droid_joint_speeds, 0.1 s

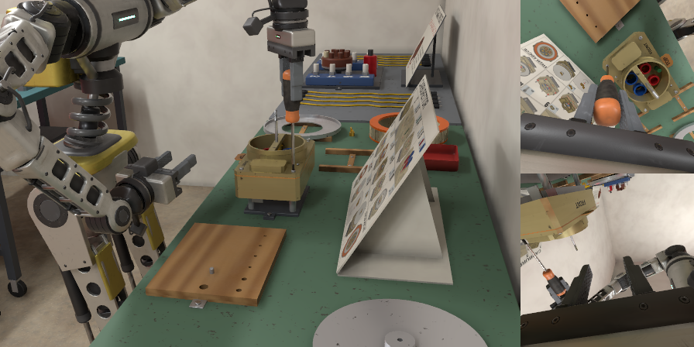R joints 62 75 -126 113 -150 -60 8, 267 -158 151, 25 96 15, -97 25 -1, 48. L joints 113 -10 -113 57 -56 81 97, 480 -85 273, 1 0 -100, -60 80 0, 30. Torso joints 472. Base. Camera 693 -1163 529, -24 90 -36, 97 24 -4

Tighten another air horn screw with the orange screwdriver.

[0.00, 0.00, 0.00, 0.00, 0.00, 0.00, 0.00, 0.56, -0.13, 0.03, 0.21, -0.04, -0.23, 0.13, -1.73, 0.87, 0.000, 0.000, 0.000, 0.00]
